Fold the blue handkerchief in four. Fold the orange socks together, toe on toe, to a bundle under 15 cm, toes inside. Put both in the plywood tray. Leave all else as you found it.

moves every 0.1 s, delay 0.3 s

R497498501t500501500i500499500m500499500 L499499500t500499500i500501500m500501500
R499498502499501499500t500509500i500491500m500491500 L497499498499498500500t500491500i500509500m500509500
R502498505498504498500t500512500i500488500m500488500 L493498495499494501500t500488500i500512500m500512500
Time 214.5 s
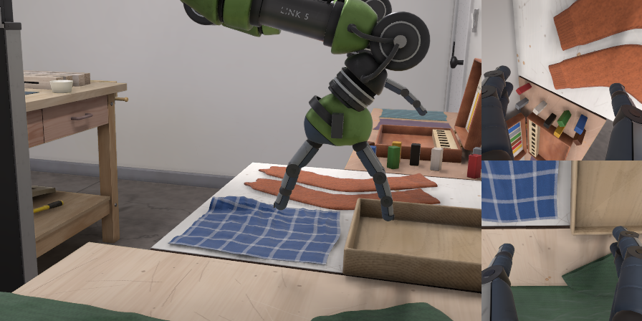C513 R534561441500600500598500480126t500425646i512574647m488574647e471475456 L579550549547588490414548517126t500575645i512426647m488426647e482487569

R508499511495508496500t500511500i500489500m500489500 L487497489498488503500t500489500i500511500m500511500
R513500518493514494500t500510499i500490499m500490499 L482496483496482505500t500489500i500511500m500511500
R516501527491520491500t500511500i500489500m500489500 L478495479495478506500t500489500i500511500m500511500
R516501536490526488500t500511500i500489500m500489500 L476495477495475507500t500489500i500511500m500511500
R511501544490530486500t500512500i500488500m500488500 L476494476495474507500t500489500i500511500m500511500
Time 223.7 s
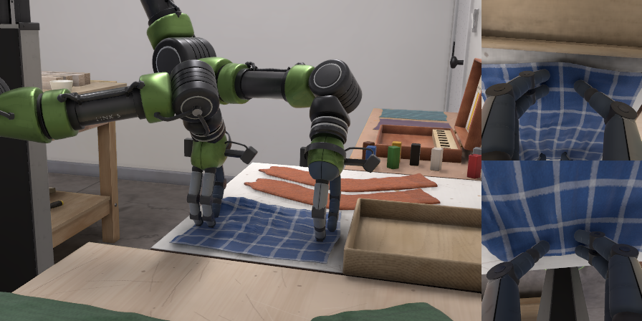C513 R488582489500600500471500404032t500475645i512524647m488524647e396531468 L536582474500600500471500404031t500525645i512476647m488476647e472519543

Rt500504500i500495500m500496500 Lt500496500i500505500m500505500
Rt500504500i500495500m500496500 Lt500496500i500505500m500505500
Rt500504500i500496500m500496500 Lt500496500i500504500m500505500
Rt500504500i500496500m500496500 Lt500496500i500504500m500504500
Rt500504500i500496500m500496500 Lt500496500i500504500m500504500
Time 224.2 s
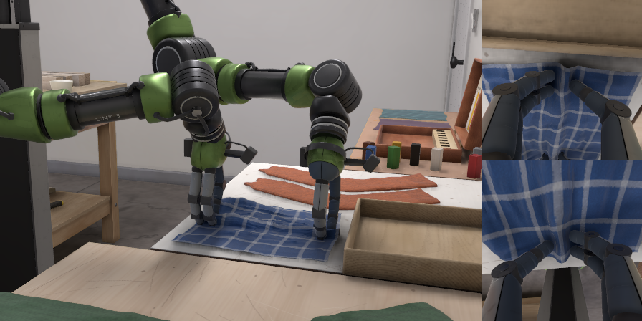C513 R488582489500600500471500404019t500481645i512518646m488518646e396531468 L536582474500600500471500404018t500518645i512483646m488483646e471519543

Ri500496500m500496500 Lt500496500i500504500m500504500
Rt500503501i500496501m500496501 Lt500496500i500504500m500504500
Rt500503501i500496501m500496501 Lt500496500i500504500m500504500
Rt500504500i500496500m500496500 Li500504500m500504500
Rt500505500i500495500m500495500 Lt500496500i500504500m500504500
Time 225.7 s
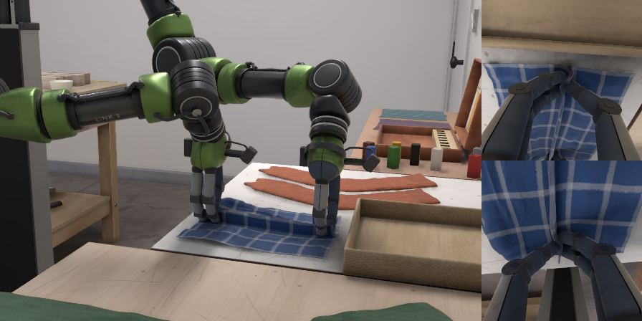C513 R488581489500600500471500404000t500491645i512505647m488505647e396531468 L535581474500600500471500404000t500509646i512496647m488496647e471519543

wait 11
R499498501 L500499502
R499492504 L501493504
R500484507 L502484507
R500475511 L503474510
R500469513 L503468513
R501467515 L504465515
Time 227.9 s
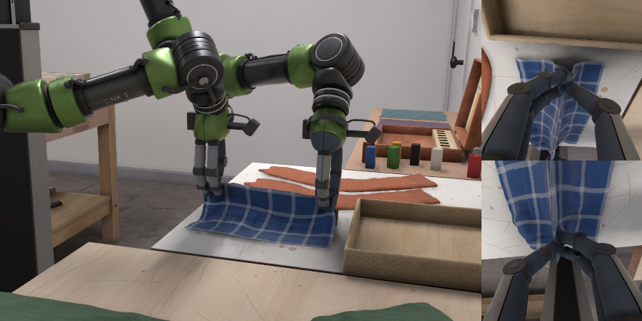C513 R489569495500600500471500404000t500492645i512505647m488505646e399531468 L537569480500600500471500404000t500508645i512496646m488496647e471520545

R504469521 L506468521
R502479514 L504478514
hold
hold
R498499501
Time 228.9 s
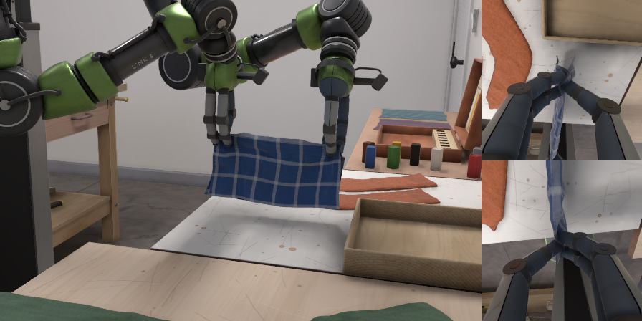C513 R492550506500600500471500404000t500492645i512505647m488505646e410530471 L540551491500600500471500404000t500508645i512496646m488496647e473520548

hold
hold
hold
hold
hold
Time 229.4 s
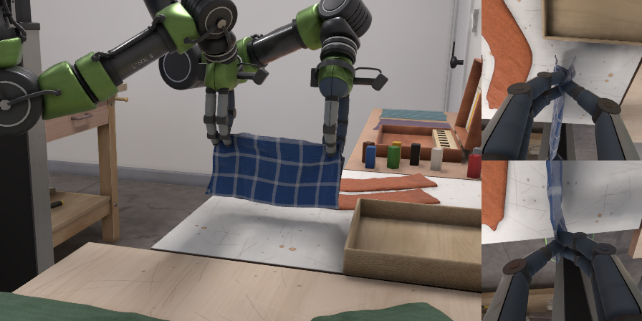C513 R492550506500600500471500404000t500492645i512505647m488505646e410530471 L540551491500600500471500404000t500508645i512496646m488496647e473520548

hold
hold
hold
R498507498502500500500 L500504498502500499500
R497514494505500499500 L499512494504500498500
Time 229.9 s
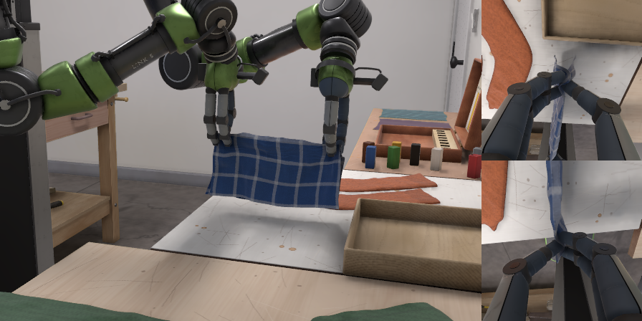C513 R492550506500600500471500404000t500492645i512505647m488505646e410530471 L540551491500600500471500404000t500508645i512496646m488496647e473520548

R494524486509500498500 L496522487508500497500
R491530479512500496500 L494528479512500496500
R489534472514500495500 L492532472514500495500
R488534467515500495500 L490532467515500495500
R488535465516500495500 L489533465515500494500
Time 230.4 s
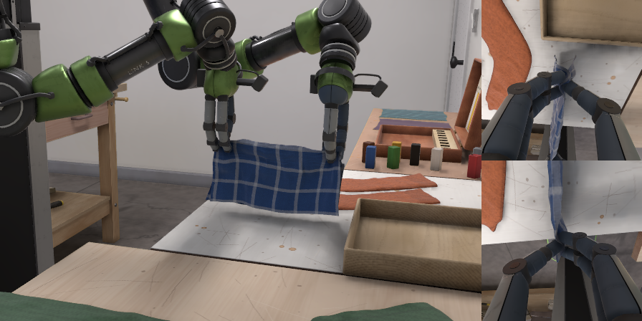C513 R492554505501600504471504405000t500492645i512505647m488505646e407530470 L540554490501600504470505405000t500508645i512496646m488496647e473520547

R488535465516500495500 L490532464515500494500
R488534465516500495500 L490532464515500494500
R488533466515500496500 L490530465514500495500
R489527470511500497500 L491525469511500496500
R490521474508500498500 L492518474507500497500
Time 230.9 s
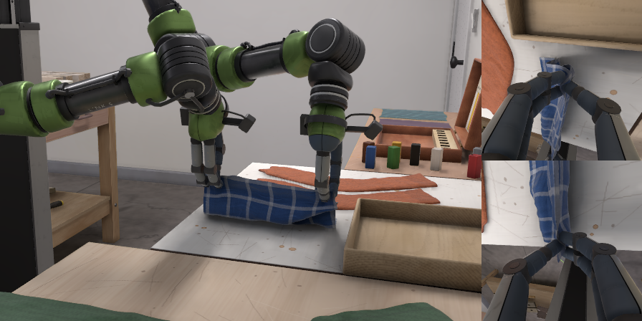C513 R488568492508596525472527408000t500492645i512505647m488505647e393531467 L536568478507596526471527408000t500508645i512496646m488496647e473516537

R491513479 L493511479
R492509483 L494506483501500498500
R495505490 L497503489
hold
R498501499
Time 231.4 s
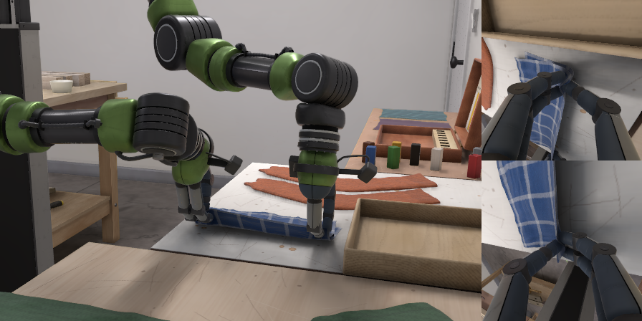C513 R484578480512591540473542413000t500492645i512505647m488505647e391531469 L532579465512591540473542413000t500508645i512496646m488496647e475508523

hold
hold
R498499497t500516492i500487494 L500497497
R497498494t500509495i500494496m500494496 L499497494t500490494i500504496m500505496
R496498491t500495499i500508499m500508499 L498496490t500505498i500491499m500492499
R495497489t500485500i500517500m500517500 L497496489t500515500i500482500m500483500
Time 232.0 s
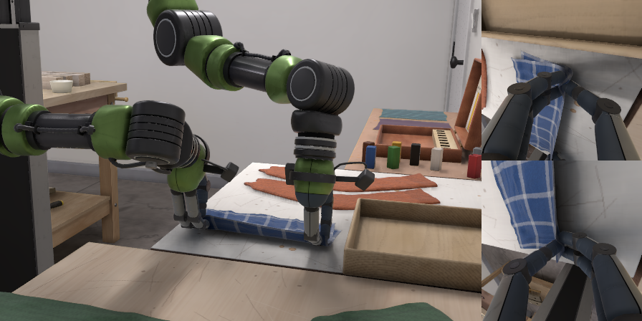C513 R483580477512591540473542413000t500492645i512505647m488505647e391531469 L531580462513590541473543414000t500508645i512496646m488496647e475506521

R495495489498500500500t500482501i500518501m500518501 L497493489498500501500t500517501i500481501m500482500
R496490490496500501500t500487501m500512501 L496489491496500502500i500487502m500487501
R497481493491500502500t500495500i500506500 L497480493491500503500t500505501i500495501
R498471496486500504500t500499500m500501500 L498472497486500504500i500499500
R500466502482500505500 L500466503482500505500
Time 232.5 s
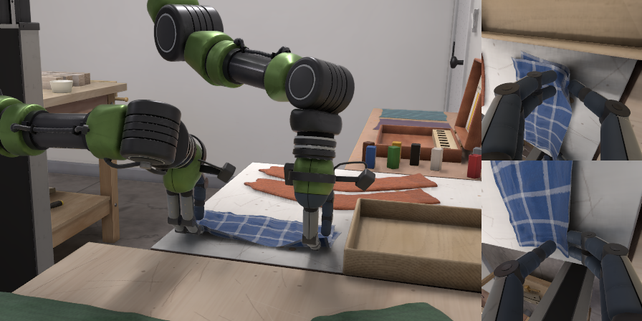C513 R482579473512591540473542413020t500481645i512518646m488518646e391531469 L531579458513591540473542413020t500520645i512482646m488483646e476504518

R502464509481500506500 L501464510481500506500
R504466517480500506500 L504465517481500506500
R506468521481501505500i500499500 L505468522481500506500
R505474521484500504500 L505475521484500505500
R504480517488500503500 L504481518488500504500
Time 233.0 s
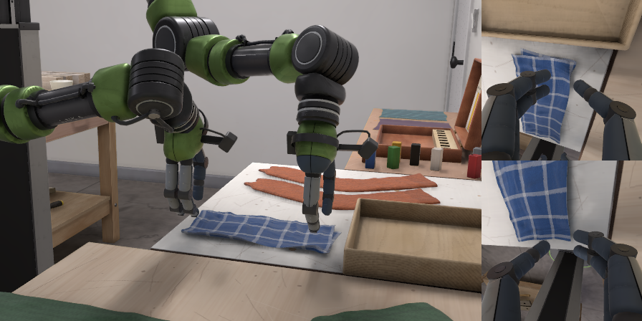C513 R482568472506597522472523407030t500476645i512523647m488523647e391531468 L530568457507597522471523407031t500525646i512477646m488477647e474510526

R502488510 L502488511493500502500
hold
R500498501
hold
R499500501
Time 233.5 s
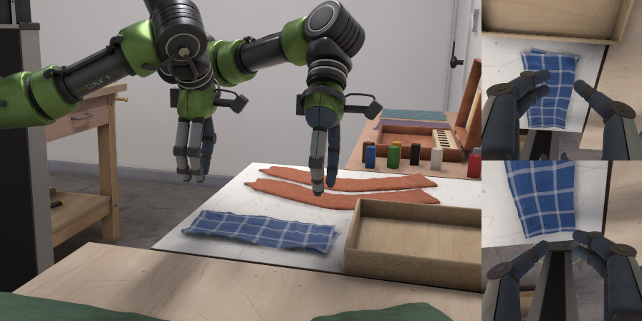C513 R484558479500600500471501404030t500476645i512523646m488523647e397531467 L532558464500600500471501404031t500525646i512477646m488477647e473516536

hold
hold
hold
B499505497
B497515492
B496526486
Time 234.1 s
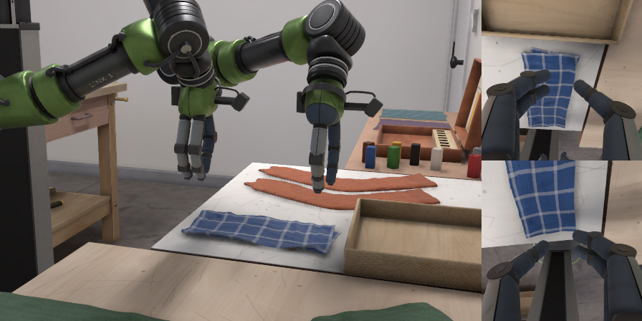C513 R484558479500600500471500404030t500476645i512523646m488523647e397531467 L532558464500600500471500404031t500525646i512477646m488477647e473516537

B494535480
B493544476
B491552472
B491558468
B490562465
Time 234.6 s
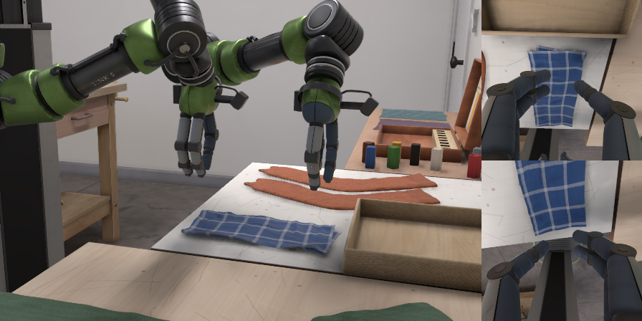C513 R484558486500600500466500406030t500476645i512523646m488523647e397531477 L532558469500600500466500406031t500525646i512477646m488477647e475516544

B490564464
B490565464
B491565464
B491563465
B491559467
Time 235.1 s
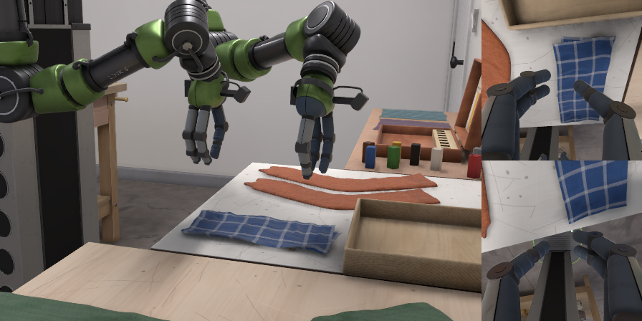C513 R486558508500600500455500411030t500476645i512523646m488523647e399531509 L531558485500600500454500411031t500525646i512477646m488477647e485516565

B491554470
B492547474
B494538479
B495528484
B497519489
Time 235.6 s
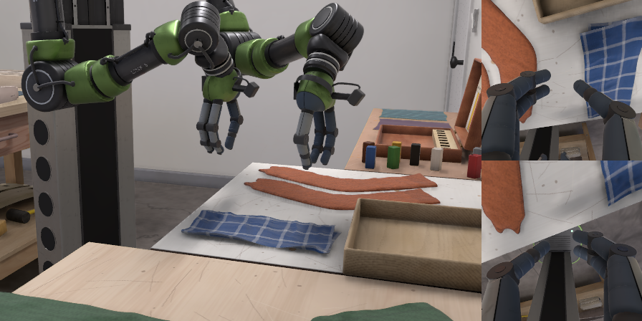C513 R492558529500600500444500417030t500476645i512523646m488523647e405531541 L534558501500600500444500417031t500525646i512477646m488477647e497516586

B498509495
hold
hold
hold
hold
